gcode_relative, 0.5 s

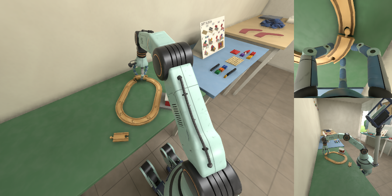R 607 -183 36, 4 7 -100, 90 -43 0, 47, tips 0 -34 147, 26 16 146, -26 15 147. Base. Camera 84 163 504, 52 -40 -76, -61 -79 0

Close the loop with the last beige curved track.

G91 G1 X0.9 Y1.2 Z-7.7 A2.1 B-0.9 C0.5 S32.0
